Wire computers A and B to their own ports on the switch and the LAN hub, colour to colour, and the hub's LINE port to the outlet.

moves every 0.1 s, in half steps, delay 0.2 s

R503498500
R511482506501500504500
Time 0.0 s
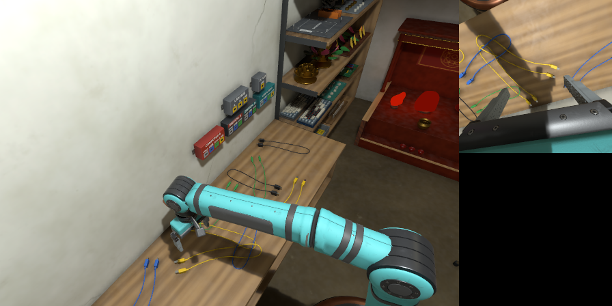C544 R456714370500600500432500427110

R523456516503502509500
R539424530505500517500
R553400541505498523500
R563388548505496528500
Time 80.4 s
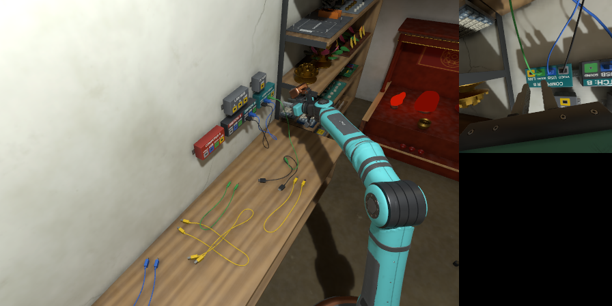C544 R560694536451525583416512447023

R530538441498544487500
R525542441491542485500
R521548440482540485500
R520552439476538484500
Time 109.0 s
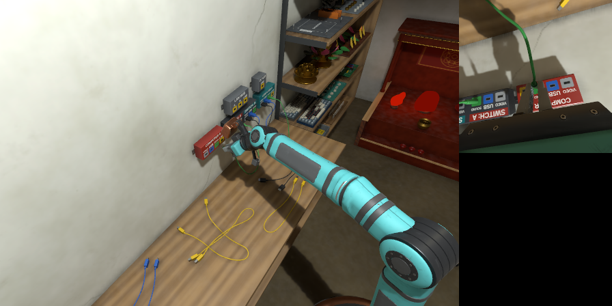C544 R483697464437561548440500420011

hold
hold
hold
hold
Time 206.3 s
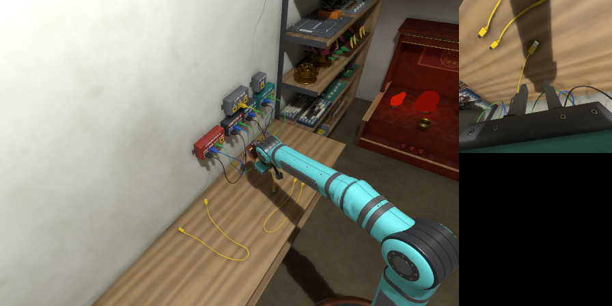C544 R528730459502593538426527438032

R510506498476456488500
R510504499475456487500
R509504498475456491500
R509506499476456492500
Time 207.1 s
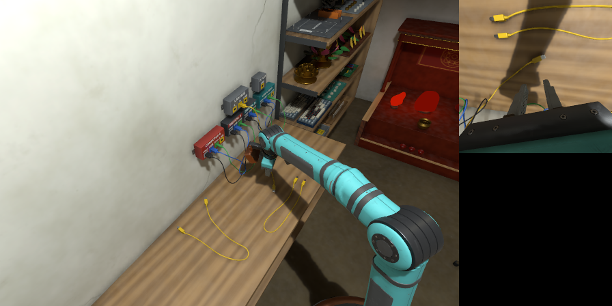C544 R531732459501599514465514407032

R508506498476454502500
R508506498476454505500
R508508499477454507500
R508506497478456508500
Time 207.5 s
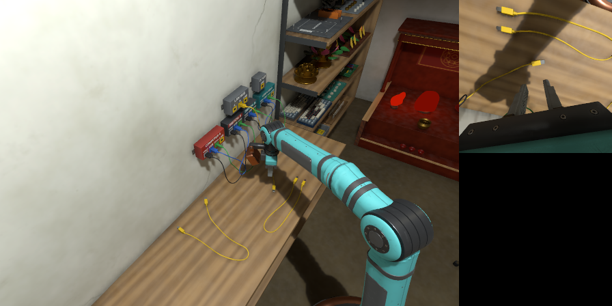C544 R532734459499600499493499400032

R508506498478456510500
R508506496479456511500
R508506497478456513500
R507506497479456516500
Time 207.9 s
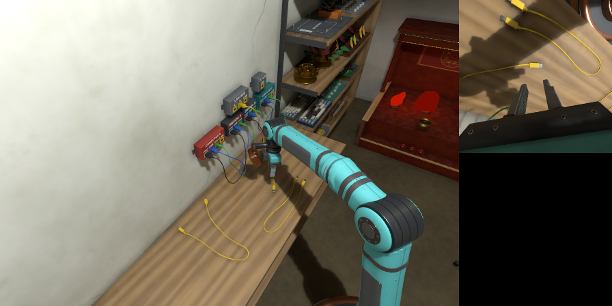C544 R534736459495599486518487403032

R507508498479456517500
R507508498481458519500
R507508499481458520500
R505506498481458522500
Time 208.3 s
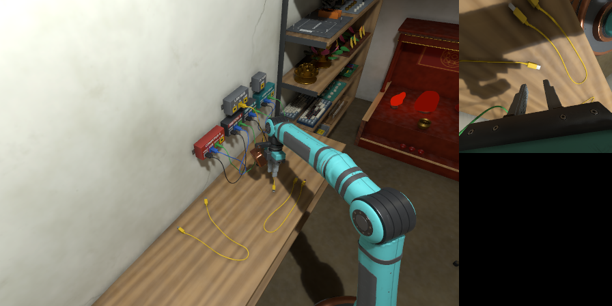C544 R535737459491596473543479412032

R505506499482458524500
R507508497481460525500
R507510498482460527500
R505510497483462528500
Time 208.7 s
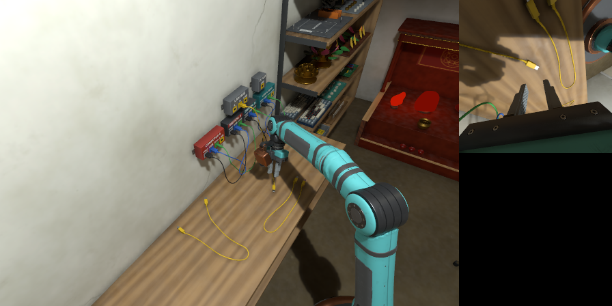C544 R536739459487591461565478427032

R506512497484462530500
R505512496482464531500
R505512496483464533500
R503514498484464533500
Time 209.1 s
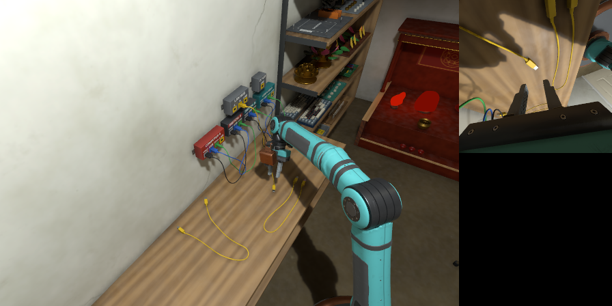C544 R537741459482584449582484445032

R502516496484468533500
R503516496485472528500
R503522497488480521500
R503522497491486515500
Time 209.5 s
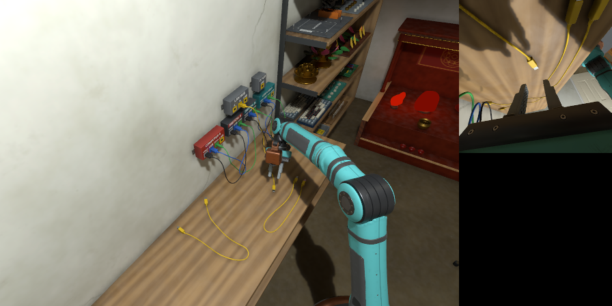C544 R537743459479577440592494460032

hold
R501508496497496503500
hold
hold
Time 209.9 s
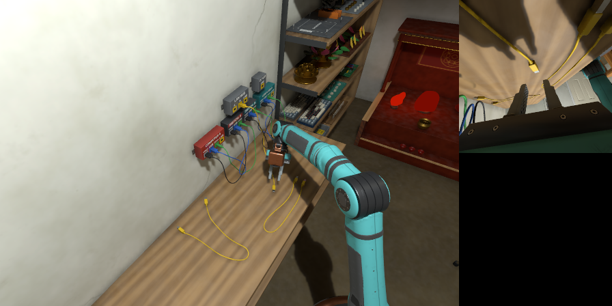C544 R537747459477572434595500468032

hold
R500510494498504501503
R498522488498506501500
R497534484498508501500
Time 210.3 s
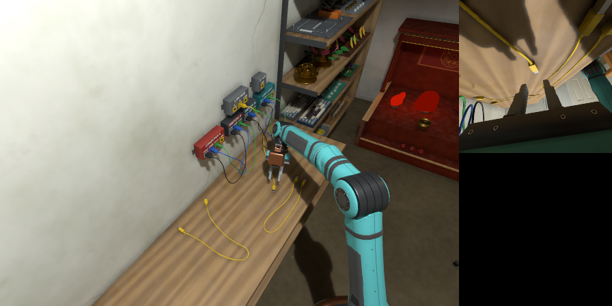C544 R537747459478571434595500468035

R497536484498508501500
R498540488
R499542492
R500538496500502500500
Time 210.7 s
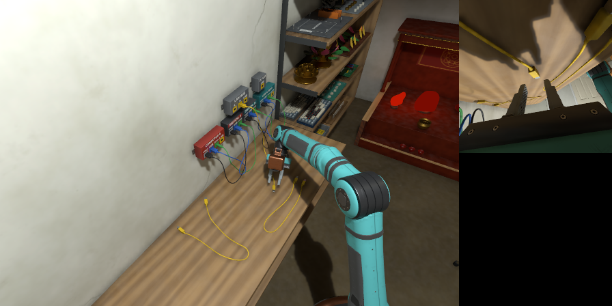C544 R537753457475570434593500464035

R500530496
hold
R499506498
hold
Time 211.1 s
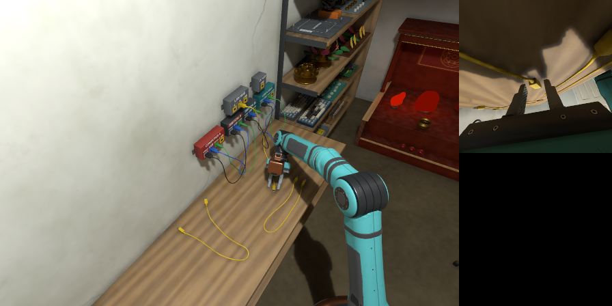C544 R537759456474570434593500463035

R499498498500500500465
hold
hold
hold
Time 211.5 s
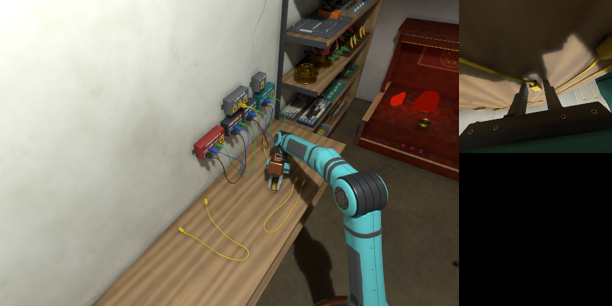C544 R537759456474570434593500463014

hold
hold
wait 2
R502470506506506498500
R503442514513514495500
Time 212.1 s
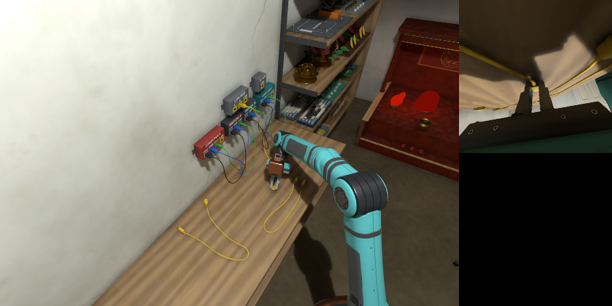C544 R537759456474570434593500463014

R509410527518524491500
R512392538521532489500
R516384552523538487500
R518382560524540490500
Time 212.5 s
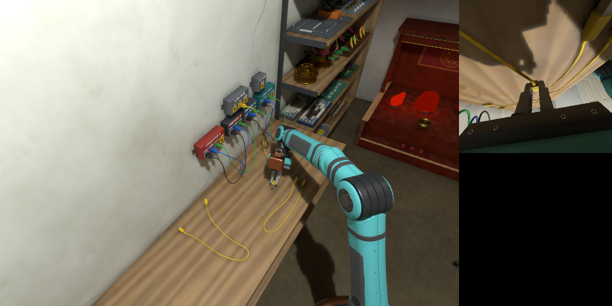C544 R538749460470576442589499454014

R521384567523542491500
R523388569520544491500
R524392575520544493500
R526398576518546493500
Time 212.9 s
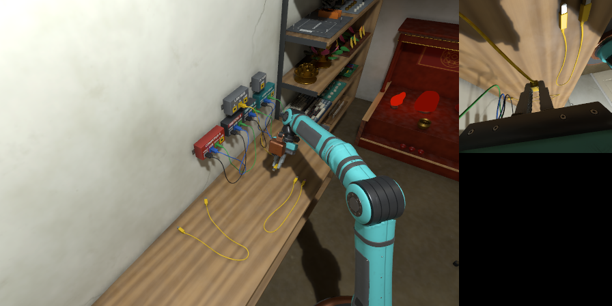C544 R541730471464584460576501435014

R527402579517546495500
R527408581514548496500
R527412582514548498500
R527418587513548499500
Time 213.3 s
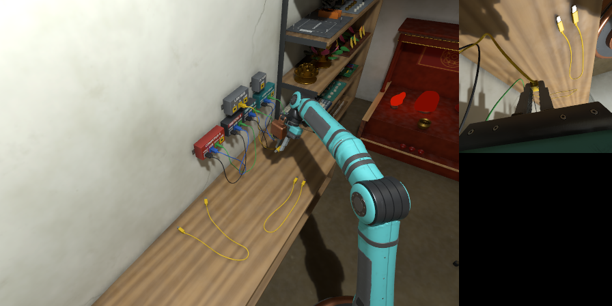C544 R545716482460588475559504420014

R527424588511548502500
R528430590510548503500
R529438591507548503500
R528444590507548505500
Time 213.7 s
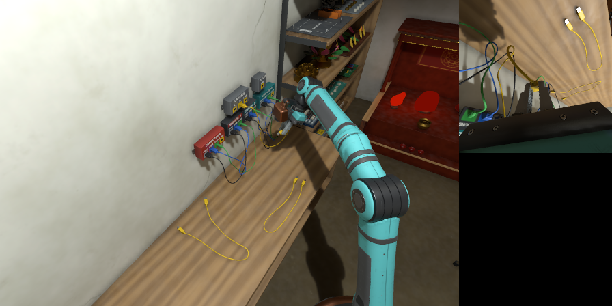C544 R550702498455589494533510406014

R526452592505548505500
R526456593503548507500
R525466596501548508500
R524472598501548510500
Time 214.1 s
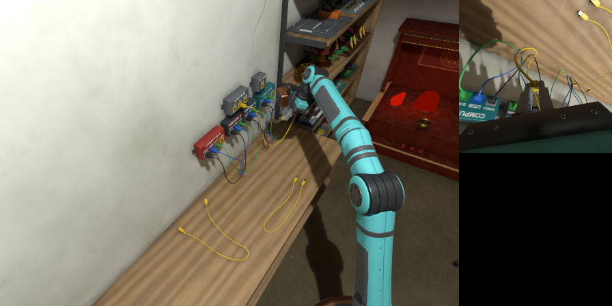C544 R554694513453588508506513401014

R522482598500548512500
R521490597499548512500
R518500598496548515500
R513508599495546515500
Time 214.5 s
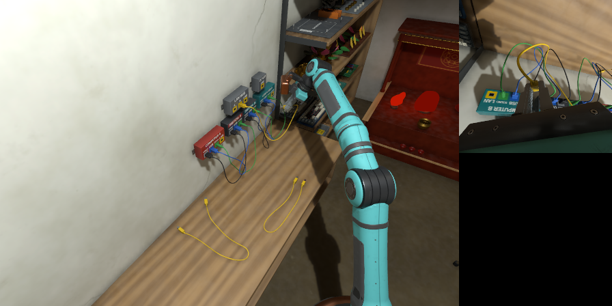C544 R558691529452585520479511403014

R506514600494546516500
R498520601493544517500
R487524595495542518500
R478526588495536516500
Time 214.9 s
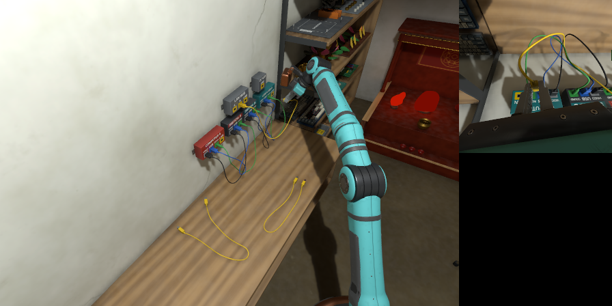C544 R559693546451582530454505411014

R470520571498524513500
R468512553
R477504529502504503500
hold
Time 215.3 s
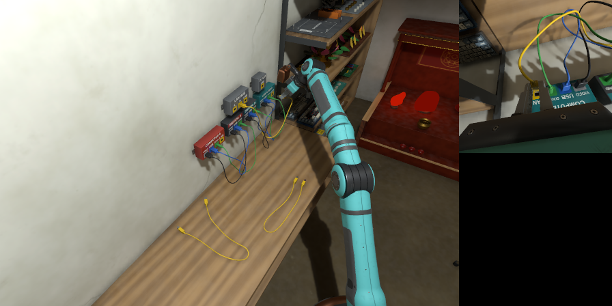C544 R556697558451579535441499419014

R496496501503500500500
hold
hold
hold
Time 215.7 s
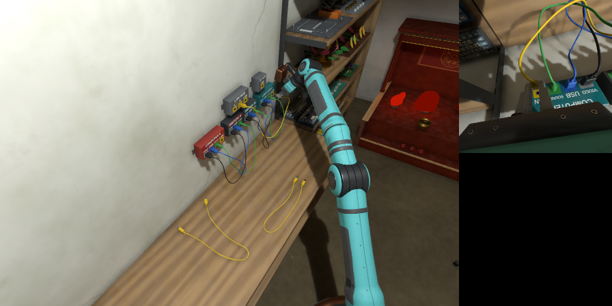C544 R553698561450579537440499420014

R497496500504500505500
R491494502508500507500
R488492504508500507500
R486492505
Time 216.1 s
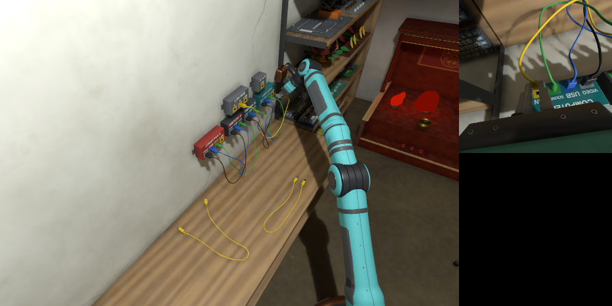C544 R553698561449578537440499420014

R486492505
R491496504
R493498500
R497502500
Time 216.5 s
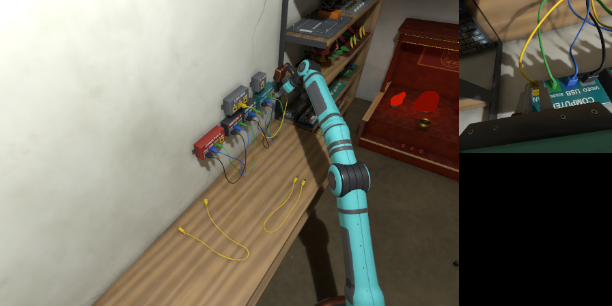C544 R551697563448576539440500420014

R496502498
hold
R497498500
R496498501
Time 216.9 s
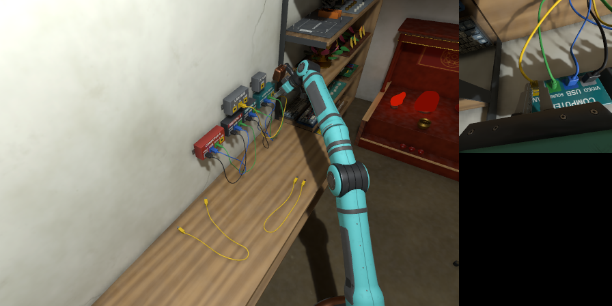C544 R550698563447575539440500420014

R496496501
R496496501
R496496501501500502500
hold
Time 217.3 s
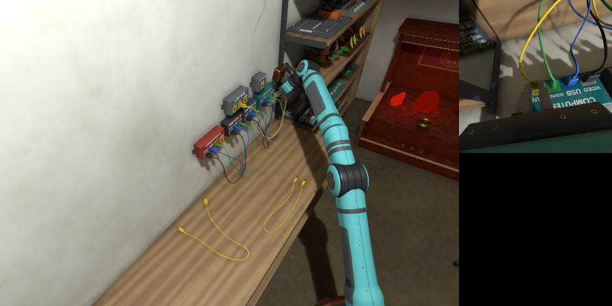C544 R550698563447576539441500420014

hold
hold
R490498503
R485498506
R479500508501500502500
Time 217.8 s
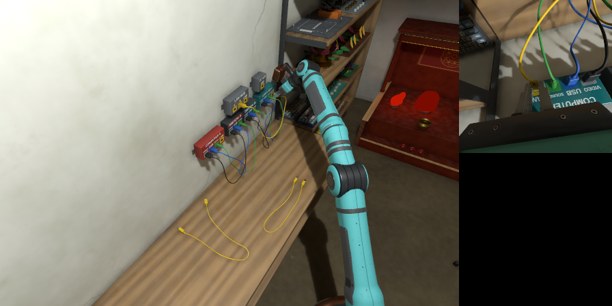C544 R550698563447575539441500419014

R477500509502500503500
R475502511
R475502511
R480502510
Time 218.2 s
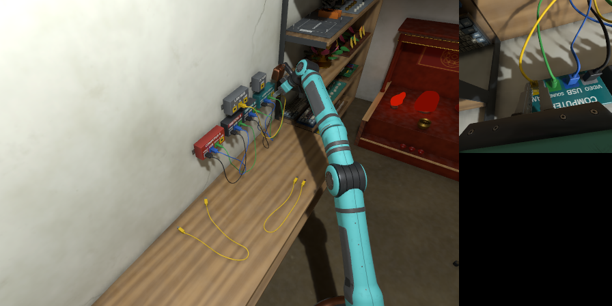C544 R549698564447575539441500419014

R483500507
R494498502501500502500
R503496498
R505496496503500500500
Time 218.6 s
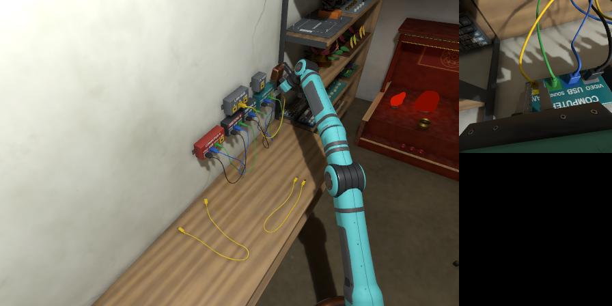C544 R548698565447576538441499420014

hold
hold
hold
hold
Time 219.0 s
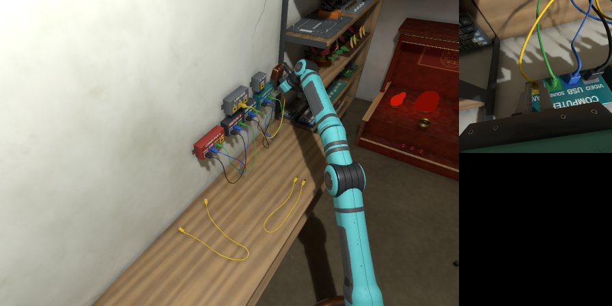C544 R548698565447576539441500420014

R499496496500500500513
hold
hold
hold
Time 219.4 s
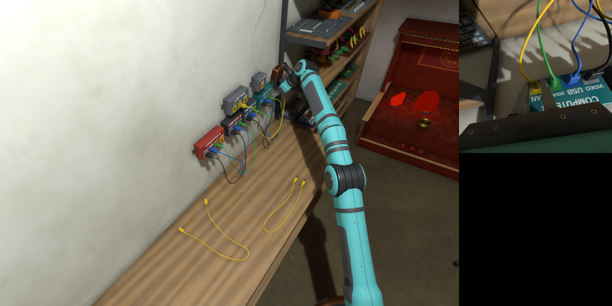C544 R548698565447576539441500420027

R502494496
R505488494
R512480486
R523472471498502501500
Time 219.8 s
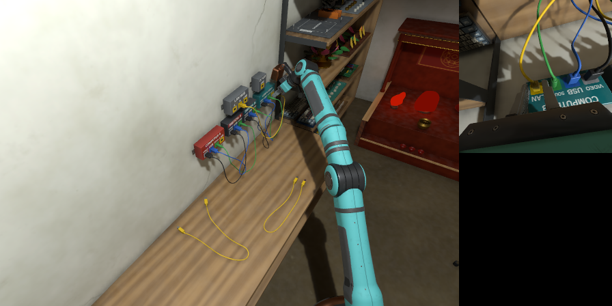C544 R548698565447576539440500420027

R533468451496502501500
R540472423492504499500
R540480403487504500500
R532488390488504501500
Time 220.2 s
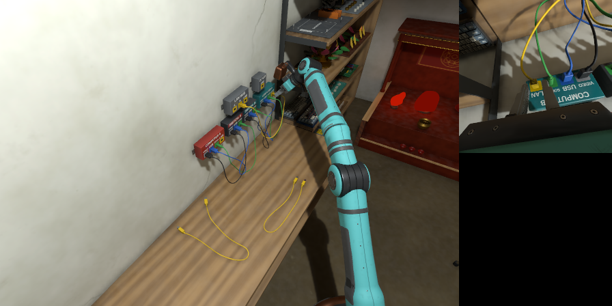C544 R552694560447576538440499420027

R524494393490504507500
R513500409495504509500
R507502428499506511500
R501500453
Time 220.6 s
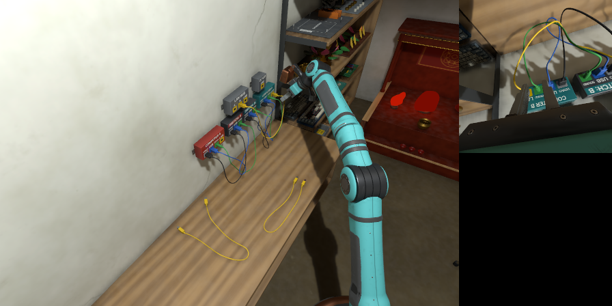C544 R557693542446577535438492422027

hold
hold
hold
hold
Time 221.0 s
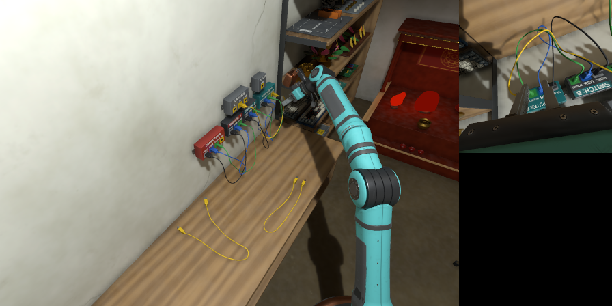C544 R557693537444575536437490423027

hold
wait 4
R503502466497500500503
R502510433493500501500
R500518396495504507500
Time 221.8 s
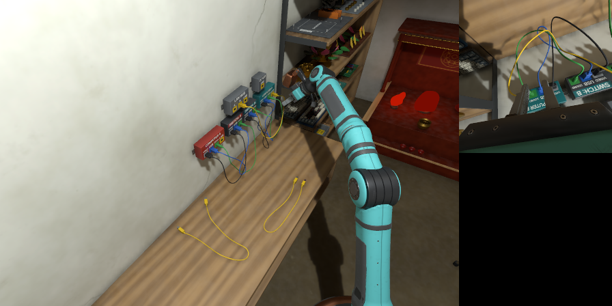C544 R558693536445575536437490423030

R493522376500508513500
R485528369507516520500
R478528366512520524500
R470532369517524525500
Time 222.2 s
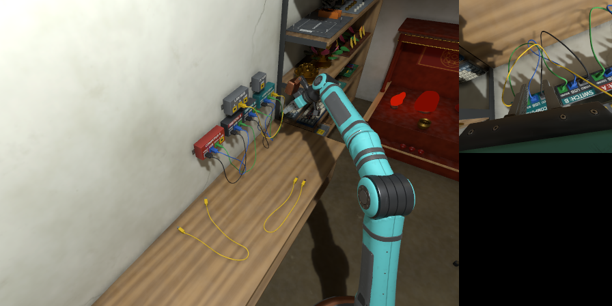C544 R557697519441572537435485426030

R463532371519526526500
R454534375519528523500
R447534379519530521500
R439536382519530518500
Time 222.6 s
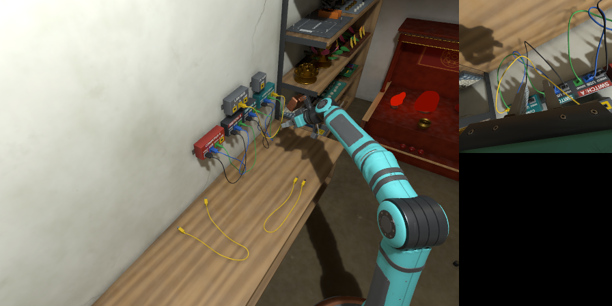C544 R552702501438560550428483432030

R435536385517530514500
R429538390516530512500
R424540394513530509500
R416542400510528507500
